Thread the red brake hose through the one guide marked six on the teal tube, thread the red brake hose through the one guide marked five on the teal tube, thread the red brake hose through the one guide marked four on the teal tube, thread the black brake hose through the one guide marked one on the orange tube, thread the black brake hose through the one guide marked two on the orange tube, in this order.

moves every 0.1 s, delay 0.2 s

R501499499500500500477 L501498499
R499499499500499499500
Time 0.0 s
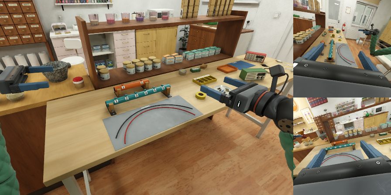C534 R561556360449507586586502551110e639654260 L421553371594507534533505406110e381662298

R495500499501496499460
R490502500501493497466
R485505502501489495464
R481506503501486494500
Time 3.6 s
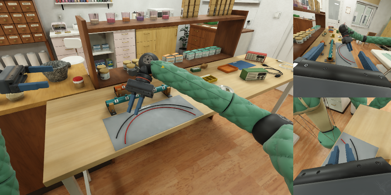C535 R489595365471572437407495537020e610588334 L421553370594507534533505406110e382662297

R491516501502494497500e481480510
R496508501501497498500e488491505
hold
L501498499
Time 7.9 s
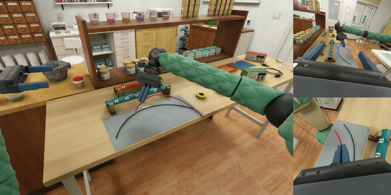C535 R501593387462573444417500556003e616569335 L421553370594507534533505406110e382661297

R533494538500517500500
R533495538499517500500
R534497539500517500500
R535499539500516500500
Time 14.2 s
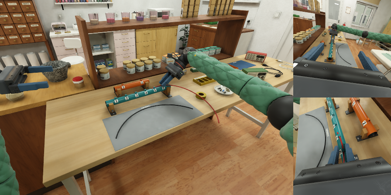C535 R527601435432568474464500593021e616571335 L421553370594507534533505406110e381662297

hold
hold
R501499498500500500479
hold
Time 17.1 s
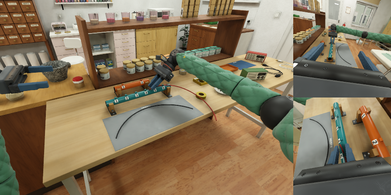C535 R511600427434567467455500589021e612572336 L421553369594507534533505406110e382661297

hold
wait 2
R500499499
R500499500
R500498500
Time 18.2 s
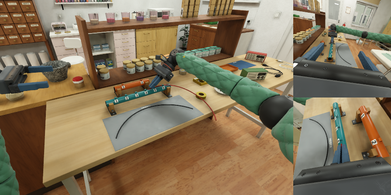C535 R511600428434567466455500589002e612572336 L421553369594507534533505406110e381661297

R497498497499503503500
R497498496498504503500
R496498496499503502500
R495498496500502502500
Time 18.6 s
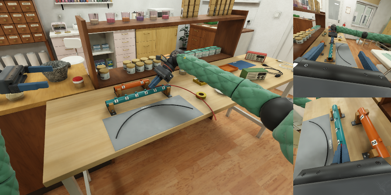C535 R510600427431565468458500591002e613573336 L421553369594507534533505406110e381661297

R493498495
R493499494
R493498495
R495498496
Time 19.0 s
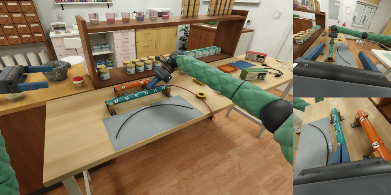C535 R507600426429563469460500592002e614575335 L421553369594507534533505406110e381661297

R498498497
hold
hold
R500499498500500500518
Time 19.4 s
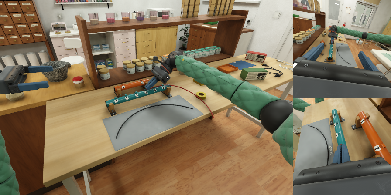C535 R505600425429563469460500592002e614575335 L421553369594507534533505406110e382661297

hold
hold
R501498499
hold
hold
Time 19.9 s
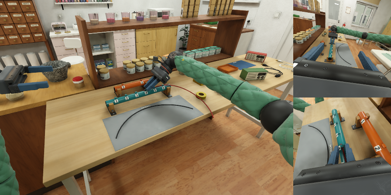C535 R505600424429563469460500592020e614575335 L421553369594507534533505406110e382661297

R502498499500499500500
R505498501501498499500
R508498503501498498500
R511498504501497498500
R511498504501497498500
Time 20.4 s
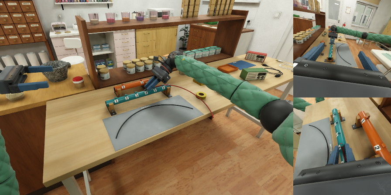C535 R506600425430564469459500591020e613575335 L421553369594507534533505406110e381661297

R509498504501497498500
R506499502
hold
R501498498501500500500
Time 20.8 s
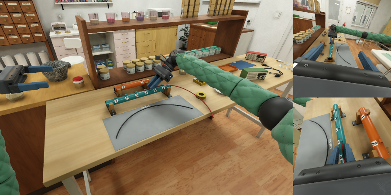C535 R510600427433566466455500589020e612573336 L421553369594507534533505406110e381661297

R500498498501500500479
hold
hold
hold
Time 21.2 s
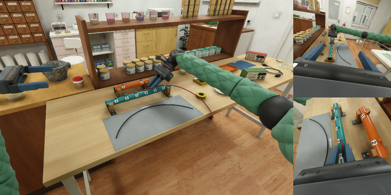C535 R511600428433567467455499589020e612572336 L421553369594507534533505406110e381661297

hold
R498498497
R495498496
R492498494
R490498493
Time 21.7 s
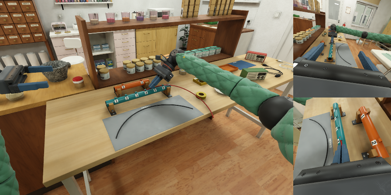C535 R510600427433567467455499589002e612572336 L421553369594507534533505406110e381661297

R491498494
R494498495
R498498497
hold
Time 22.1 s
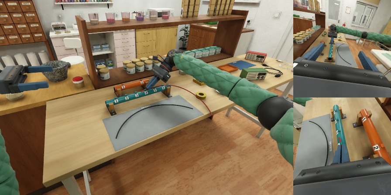C535 R506600425433567467455499589002e611573337 L421553369594507534533505406110e381661297

hold
R500498499500500500519
hold
hold
hold
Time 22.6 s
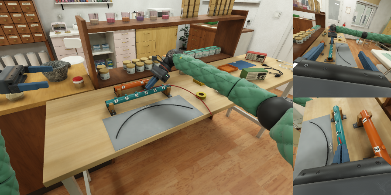C535 R506600425433567466455500589002e611573337 L421553369594507534533505406110e381661297

R501499498
hold
R501494499
R502487499
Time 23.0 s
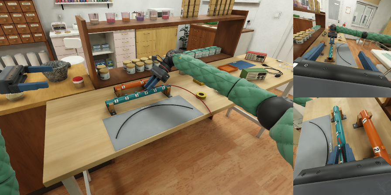C535 R506600425433567466455500589021e611573337 L421553369594507534533505406110e382661297

R503481499500500500505
R504477500
R503476500
R503479500
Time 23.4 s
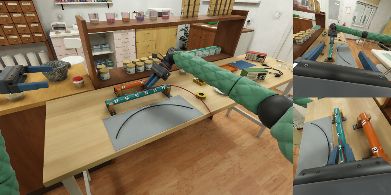C535 R506597425434567466455500589021e611571337 L421553369594507534533505406110e382661297

R504485499500501500495
R507492496500503500500
R513498493500507501500e517502493
R521499490500512501500e530505487
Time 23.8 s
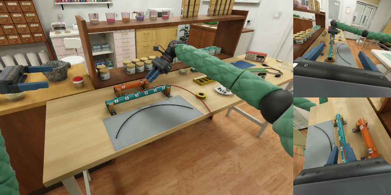C535 R508588426433567467455500589026e612567337 L421553369594507534533505406110e382661297

R527499488500515501500e538509481
R529499486500517501500e541510477
R530500486500518501500e542506475
R532499486500518501500
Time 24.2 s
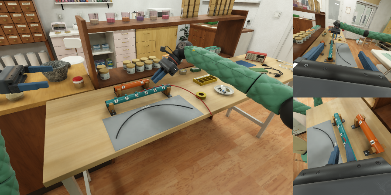C535 R515588422428566478470499595021e626568330 L421553369594507534533505406110e381661297

R531500486500517502500
R531503486500517502500
R529509487499515501500
R526517488499511501500
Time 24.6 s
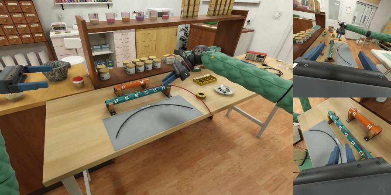C535 R528588416424565498497499600021e646569317 L421553370594507534533505406110e381661297

R521525490500508501500
R517529492500506500500
R513524493500504500500
R509517494
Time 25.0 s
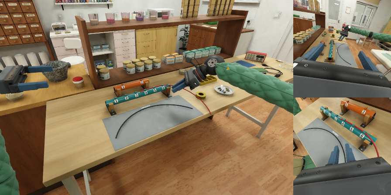C534 R539596412424564512516500599021e658573305 L421553370594507534533505406110e381662297

R506508496
R503503498
hold
hold
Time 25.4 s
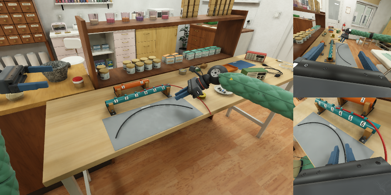C535 R543605410424564515519500598021e661577301 L421553370594507534533505406110e381662297

hold
R500504499500501500500
R501510499e497504502
R501516499500501500500
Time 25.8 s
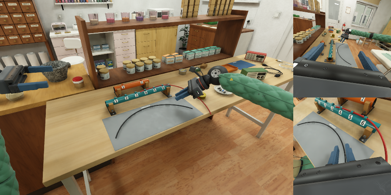C535 R544605410425564515519500598021e661577301 L421553370594507534533505406110e381662297

R501518499
R501516499500501500500
R501511499
R500507499
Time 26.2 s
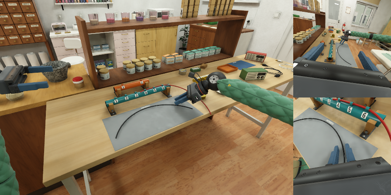C535 R544613410425564516521500598021e661580300 L421553370594507534533505406110e381662297

R500504499
hold
hold
R501499499500500500479
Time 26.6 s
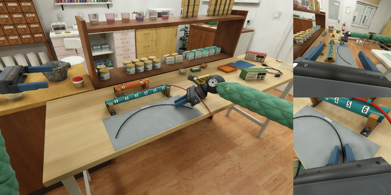C534 R544616410425564516521500598021e661582300 L421553370594507534533505406110e381662297

hold
hold
hold
hold
hold
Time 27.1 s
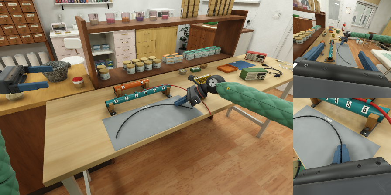C534 R544616410425564516521500598003e661582300 L421553370594507534533505406110e381662297

R500495498
R500490498
R497481499500499499500
R493472500500497500500
R487463501500495500500
R482457501501494500500
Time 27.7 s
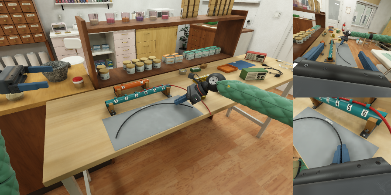C535 R543612410425564516521500598003e661580301 L421553370594507534533505406110e381662297

R475457501501492500500e479481525
R470460501500490500500e474482528
R463469500500488500500e466489532
R457478498500486500500e460497533
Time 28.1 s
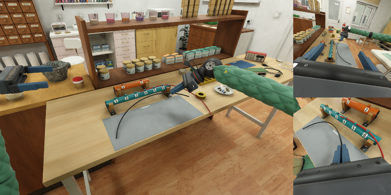C535 R535595411424564509512499599003e656572308 L421553370594507534533505406110e381662297

R453486498500485500500e455499534
R449490498500484500500e450500534
R448492498500484499500
R448493498501484499500
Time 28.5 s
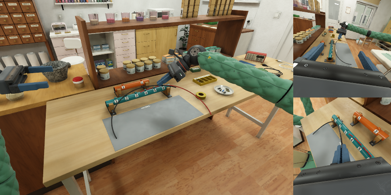C535 R520586411424565495494500600003e641568321 L421553370594507534533505406110e381662297

R449497501501485500500
R450500505500486500500
R452504508500488500500
R451507509501489500500
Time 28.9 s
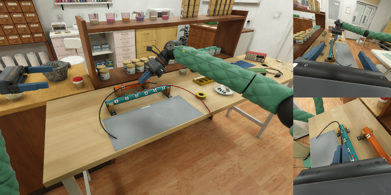C535 R494584412428565475467500594003e619567334 L421554370594507534533505406110e382662297

R452509510501489500500
R451508511500489500500
R452508511500490499500
R454509511501490499500
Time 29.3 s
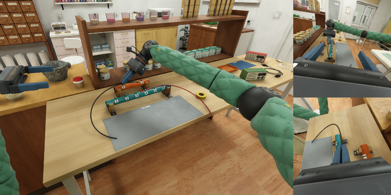C535 R472587417434565462450500587003e592567343 L421554369594507534533505406110e382662297

R461511510501491500500
R470512508501493500500
R484514505501496500500
R496514503
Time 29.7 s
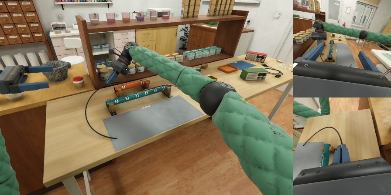C535 R453592423442565452437501577003e560564347 L422554369594507534533505406110e382662297

R503511502
R503507499 L502498499
hold
R501500498
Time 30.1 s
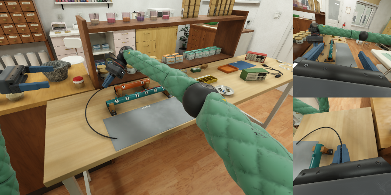C535 R448598425443565450434500575003e550565346 L422554369594507534533505406110e382661297

hold
R501498498 L500498498
hold
R502499498501499499500
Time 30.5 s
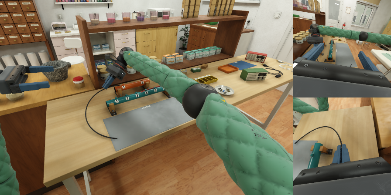C535 R448600425443566450434500575003e550566346 L422554369594507534533505406110e382662297

R503500498
R504500498501499498500
R506501499501499498500
R507500500 L501498499
R508499500501500499500
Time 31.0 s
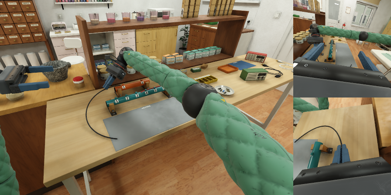C535 R449600425445567450433501574003e549565346 L422554369594507534533505406110e382661297

R509498501
R510498502
R512498504
R515498505
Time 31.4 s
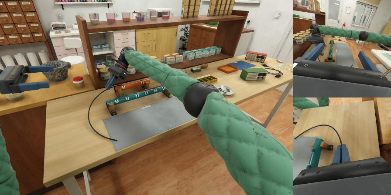C535 R452601426447569451433501574003e551565346 L422554369594507534533505406110e382661297

R516498506500501500500
R516498506500502500500
R514498506500503500500
R514498508500505500500
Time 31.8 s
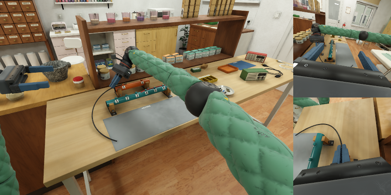C535 R458601430446569451433501575003e552564346 L422554369594507534533505406110e382661297

R513498508500506501500
R513498507501507501500
R511498505501506500500
R509498504500504500500
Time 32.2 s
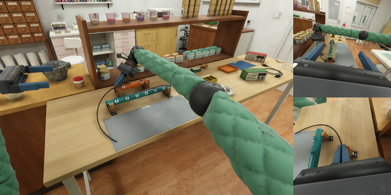C535 R463601433444568454438501578003e556564346 L422553369594507534533505406110e382661297

R504498501
hold
hold
hold
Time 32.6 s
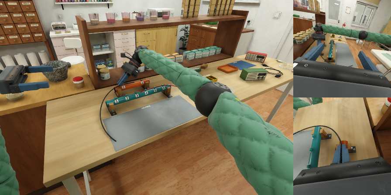C535 R467601436440568458443501582003e560565347 L422553369594507534533505406110e382662297

R502498497500500500518
hold
R501498498
hold
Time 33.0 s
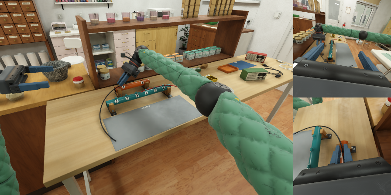C535 R467601436440568458443501582020e560565347 L422553369594507534533505406110e382661297

hold
R504498499501502500500
R508498502501504499500
R512498505501506499500
